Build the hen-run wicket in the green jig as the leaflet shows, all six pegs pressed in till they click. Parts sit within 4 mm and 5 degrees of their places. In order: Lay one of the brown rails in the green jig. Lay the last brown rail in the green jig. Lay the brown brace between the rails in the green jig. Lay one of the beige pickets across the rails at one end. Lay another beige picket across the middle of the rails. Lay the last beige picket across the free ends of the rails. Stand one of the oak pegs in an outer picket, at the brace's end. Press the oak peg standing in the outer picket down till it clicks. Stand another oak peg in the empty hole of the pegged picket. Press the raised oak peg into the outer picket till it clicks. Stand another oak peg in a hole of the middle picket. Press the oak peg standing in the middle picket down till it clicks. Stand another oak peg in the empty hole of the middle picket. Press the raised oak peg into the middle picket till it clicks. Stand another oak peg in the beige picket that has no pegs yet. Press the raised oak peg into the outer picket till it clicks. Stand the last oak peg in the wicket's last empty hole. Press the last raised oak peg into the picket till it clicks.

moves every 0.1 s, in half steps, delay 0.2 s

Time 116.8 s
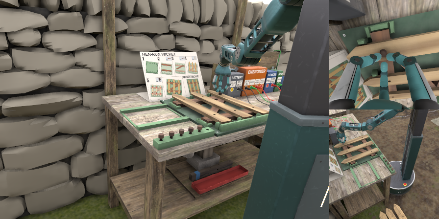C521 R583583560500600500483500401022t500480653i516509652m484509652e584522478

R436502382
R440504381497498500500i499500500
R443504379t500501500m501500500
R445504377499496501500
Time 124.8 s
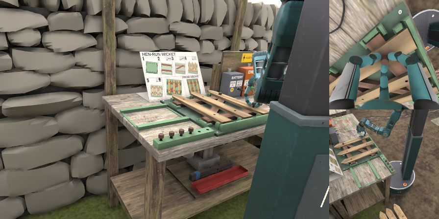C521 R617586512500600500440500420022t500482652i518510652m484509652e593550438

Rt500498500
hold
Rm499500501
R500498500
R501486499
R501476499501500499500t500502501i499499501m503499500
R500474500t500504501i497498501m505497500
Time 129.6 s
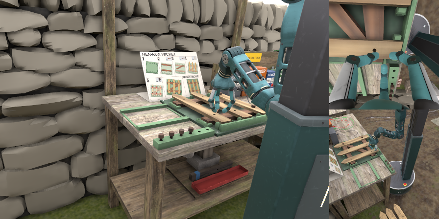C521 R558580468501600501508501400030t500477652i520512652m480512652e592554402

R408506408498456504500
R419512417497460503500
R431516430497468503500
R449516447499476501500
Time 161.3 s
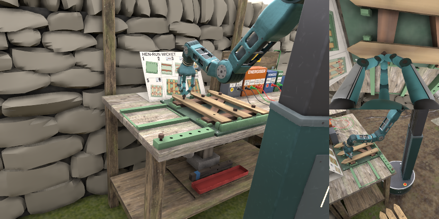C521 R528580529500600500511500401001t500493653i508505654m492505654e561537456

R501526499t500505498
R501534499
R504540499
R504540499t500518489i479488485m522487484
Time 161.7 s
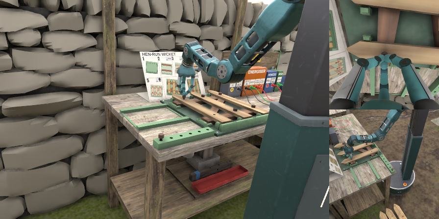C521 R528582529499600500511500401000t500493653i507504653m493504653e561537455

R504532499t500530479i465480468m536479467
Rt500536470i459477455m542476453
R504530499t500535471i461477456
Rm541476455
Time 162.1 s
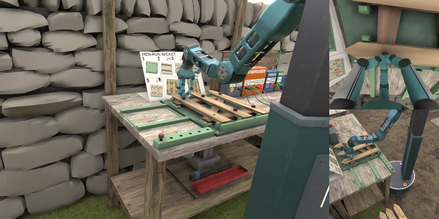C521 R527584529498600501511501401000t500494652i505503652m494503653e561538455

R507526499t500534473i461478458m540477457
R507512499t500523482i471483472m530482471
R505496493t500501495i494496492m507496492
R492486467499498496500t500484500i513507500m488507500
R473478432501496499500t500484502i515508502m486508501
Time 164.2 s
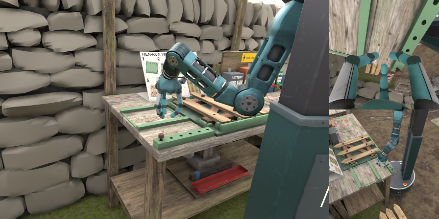C521 R502580442500600501532501405029t500477652i520512653m480511652e566552414

R490516433499494501500
R494514454499496501500
R497508479
hold
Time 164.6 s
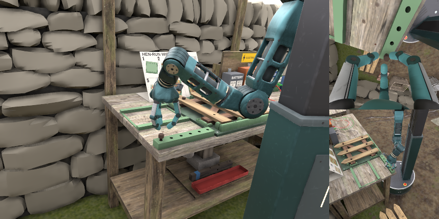C521 R499582424500600501537500407029t500477652i520512653m480511652e566552409

hold
hold
R500500500
hold
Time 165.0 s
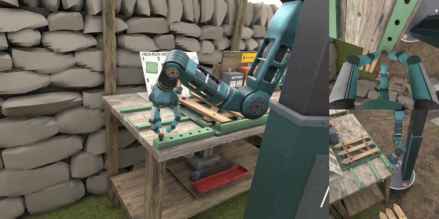C521 R499584420500600500538500408029t500477652i520512653m480511652e566552408

hold
R500506503
R498514504
R500524503
R500528500t500503500i497498500m502499500
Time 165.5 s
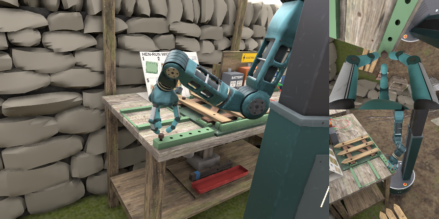C521 R499585420500600500538500408029t500477652i520512653m480511652e566552409

R500526500t500508500i492495500m507496500
R500518500i494497500m506497500
Rt500504498i494497497m506497497
Rt500507496i490494494m510494494
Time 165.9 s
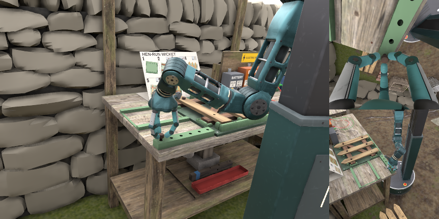C521 R498590420500600500538500408020t500482653i516509653m484509653e568553409

R501502499t500511495i486492492m514492492
Rt500510496m513493494
R500500500
hold
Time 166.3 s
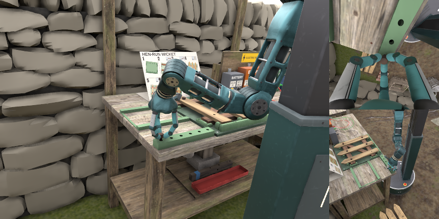C521 R499591420500600500538500408014t500484651i513508652m486508651e568553409

R500496500
R500482500
R501462501
R509438513499502501500
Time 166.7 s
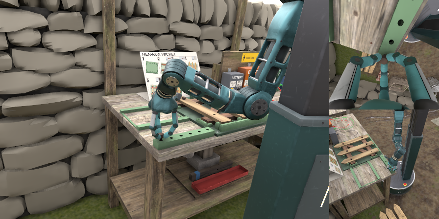C521 R499590420500600500538500408014t500484652i513508652m486508652e568553409

R523424528499506501500
R547432554499510501500
R570452580499512499500
R586476594500514497500
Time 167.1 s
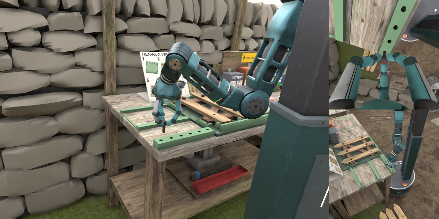C521 R501577424499600499536500407014t500484652i513508652m486508652e566552409

R591490596500514497500
R595500595501514499500
R595502592501514499500
R596502591503516497500
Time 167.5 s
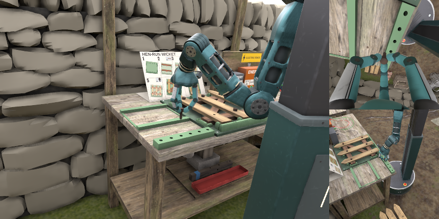C521 R519572443499600498527499404014t500484652i513508652m486508652e574554413

R596502591503516497500
R599504588503516497500i488493494
R600506585503516497500
R590512575503514497500
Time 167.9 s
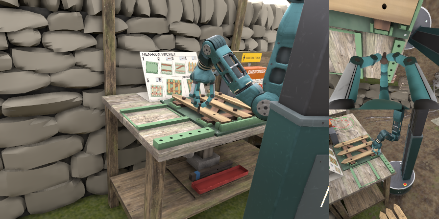C521 R539573461500600499516499401014t500484652i513508652m486508652e583555413

R574518563503512500500
R552522542501510501500
R533524527500508500500
R516516512
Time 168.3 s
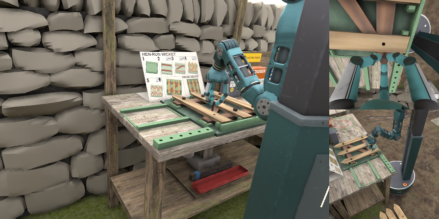C521 R555575474500600500508500400014t500484652i513508652m486508652e585555412

hold
hold
hold
hold
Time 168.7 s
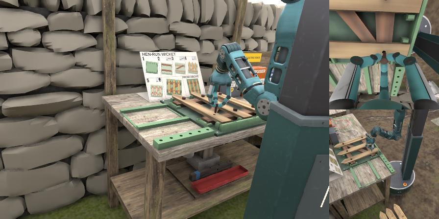C521 R559578478500600500504500400014t500484652i513508652m486508652e586555411

R499504501
R497508503
R497516503
R499522501
R501524499
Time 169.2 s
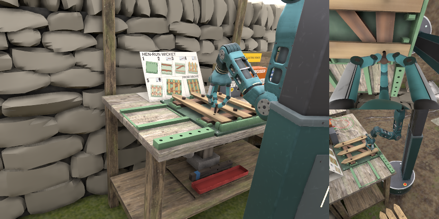C521 R559579478500600500504500400014t500484652i513508652m486508652e586555410

R501522499
R501522499
R501520499t500507497i491494495m509494495
R500516500t500502499i497498499m503498499
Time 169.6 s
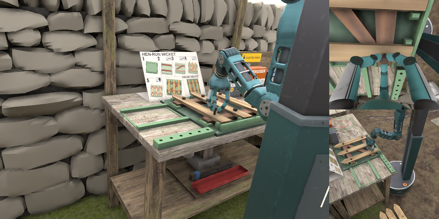C521 R559583478500600500504500400014t500484652i513508652m486508652e587555408

R500508500t500499500i501500500m499500500
Rt500498500i501501500m499501500
Rt500498500i502501500m499501500
Rt500498500i502501500m498501500
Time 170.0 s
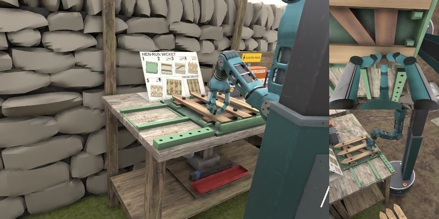C521 R559585478500600500504500400015t500484652i514508652m486508652e588555407

Rt500498500i502501500
Rt500499500
Rt500499500i502501500m499501500
Rt500499500
Rm499501500
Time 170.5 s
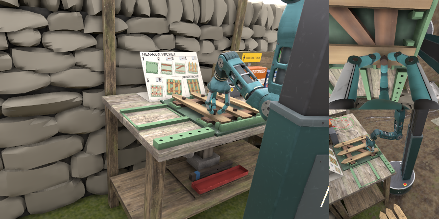C521 R559586478500600500504500400022t500480652i517510652m483510652e588555407

Rt500499500
hold
R500498500
R500488500i501500500
R500476500t500501501i498499500m502499500
R500474500t500503501i496498500m504498500
R500480500t500504500
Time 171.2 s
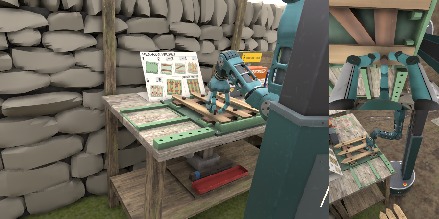C521 R559584478500600500504500400025t500479652i518510652m482510652e588555407

R500490500t500505500i496498500m504498500
Rt500509496i490494495m510494495
Rt500501500i499499500m501499500
Rt500505498i493496497m507496497
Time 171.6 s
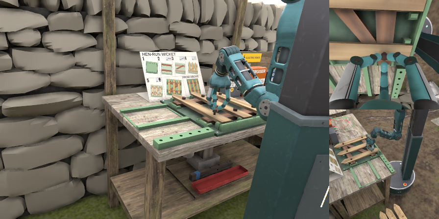C521 R559581478500600500504500400015t500484652i514508652m486508652e587555409

Rt500514493i483490489m517490489
Rt500502502i499500502m500500502
Rt500499503i502501504m498501504
Rt500500502i501500503m499501503
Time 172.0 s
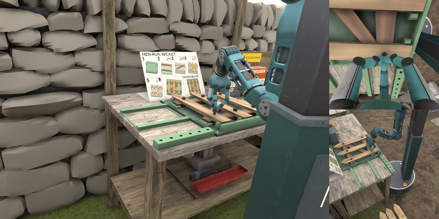C521 R559581478500600500504500400000t500492649i506503649m494504649e587555409

Rt500504501i497498501m503498501
Rt500505500i496497500m504498500
R500508500t500504498i494496497m506497497
R499518499t500511494i485491491m514492491
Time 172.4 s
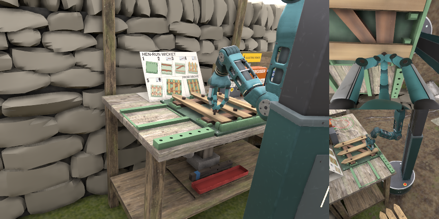C521 R559581478500600500504500400001t500492653i508504653m492505653e587555409

R499526499t500505498i493496497m506496497
R499532499
R497536500
R497536500
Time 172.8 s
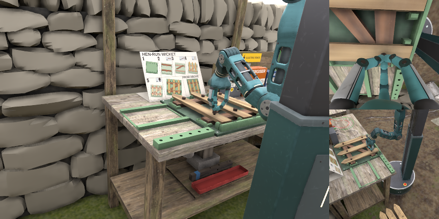C521 R559582478500600500504500400000t500493653i506504653m493504653e587555409

Rt500511494i486492492m513493492
Rt500524484i471483476m528484477
R496530501t500535472i460477457m539477458
Rt500536471i458476455m540477456
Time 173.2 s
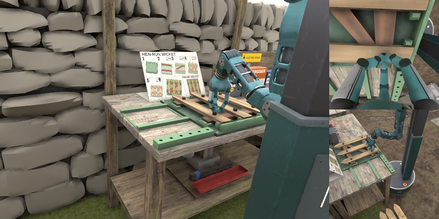C521 R559584477500600501504501400000t500493653i507504653m494503652e588555407

Ri460477456
R496526498
R496510498
R496490498t500533474i461477459m538478459
R496456498t500512492i478487483m521488483
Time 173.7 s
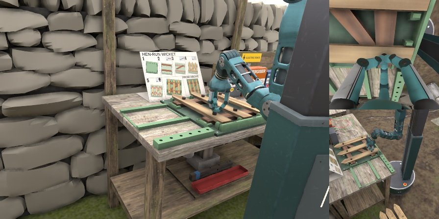C521 R559584478500600502504502400000t500494652i505503651m495503651e588555407

R497420500t500466508i520512507m478512507
R500406497t500435505i562536503m442534505
R501412499t500434502i562536502m435538501
R501432501t500452493i548528494m452528494
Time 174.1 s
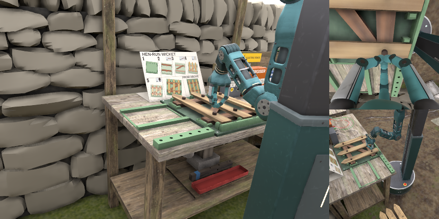C521 R558576478500600500504500400001t500489653i507504652m493504652e586555412

R500454503
R500476500t500490496
hold
hold
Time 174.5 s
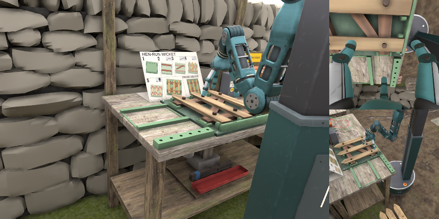C521 R559562478500600500504500400146t500417654i570540654m430540654e580554422

Rt500501500
hold
hold
hold
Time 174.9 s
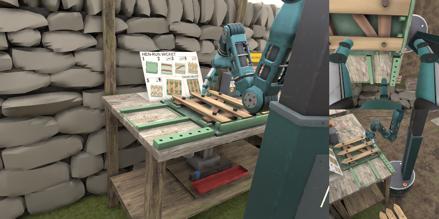C521 R559560477500600500504500400148t500415652i573542653m428542653e579554423

hold
hold
hold
hold
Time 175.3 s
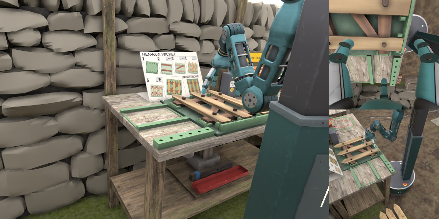C521 R559561477500600500504500400148t500416652i573542653m428542653e579554423

hold
hold
hold
hold
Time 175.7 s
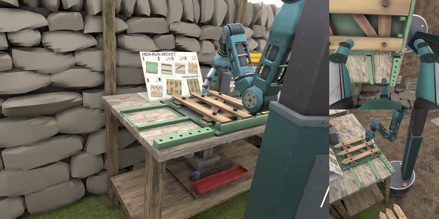C521 R559561477500600500504500400148t500416652i573542653m428542653e579554423

done
